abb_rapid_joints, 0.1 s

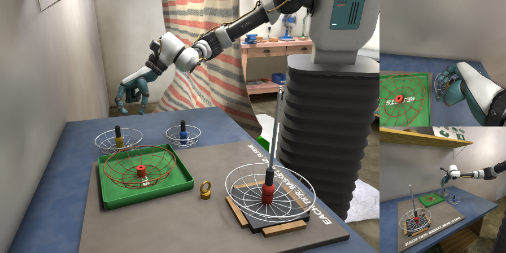R joints 0 60 96 23 -69 100, 471 -605 1019, 40 8 -91, 18 -98 0, 36, tips 15 22 124, 24 72 125, 7 73 125, -10 41 66, -21 39 60. Torso joints 433. Base. Camera 1127 -207 1290, -87 -29 -40, -31 95 -2
MoveAbsJ [-0.5,60.2,96.2,22.6,-69.1,99.6], vmax, fine, tool0;
g_MoveTo 35.9;
Set_thumb [14.5,21.6,124.3];
Set_index [23.8,72.2,125.3];
Set_middle [6.6,72.7,124.9];
Set_ring [-10.1,40.5,65.7];
Set_little [-21.1,39.3,59.8];
Set_torso [432.9];
Set_base [0.0,0.0,0.0];

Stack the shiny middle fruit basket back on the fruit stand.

MoveAbsJ [0.0,60.5,88.8,21.3,-67.6,103.2], vmax, fine, tool0;
g_MoveTo 36.1;
Set_thumb [14.6,21.4,124.3];
Set_index [23.8,72.3,125.3];
Set_middle [6.5,72.8,124.8];
Set_ring [-9.9,40.3,65.1];
Set_little [-21.7,39.4,59.4];
Set_base [-0.1,0.0,0.0];
